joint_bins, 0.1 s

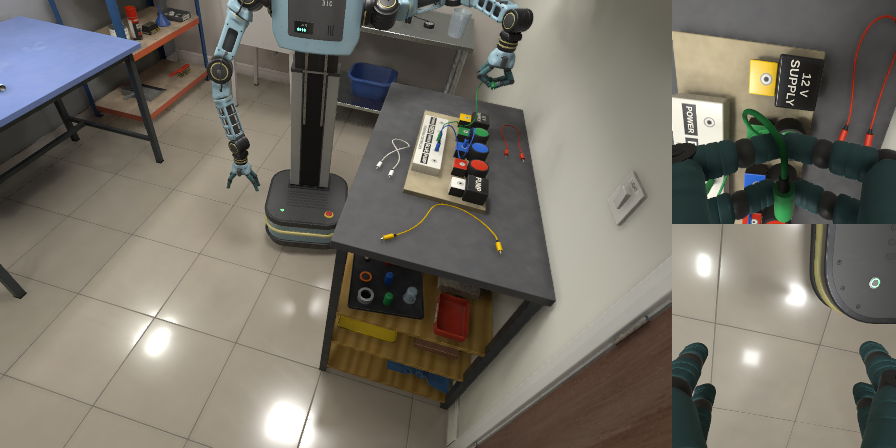R joints 19 30 -102 47 -137 19 149, 201 -291 450, 0 0 -100, 0 100 0, 112, tips 19 -66 131, 19 66 131, -19 66 131, -19 -66 131. L joints 58 121 -64 93 106 -87 -122, 237 636 1048, 0 0 -100, 14 99 0, 0, tips 19 4 107, 19 -5 107, -19 -11 107, -19 11 107. Torso joints 714. Base. Camera 1526 88 1612, -70 4 -72, -4 99 9

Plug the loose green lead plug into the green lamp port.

128 128 129 129 126 128 129 255 128 128 128 128 128 128 128 128 128 128 128 128 128 129 128 128 128 128 128 0 128 128 128 128 128 128 128 128 128 128 128 128 128 128 128 128
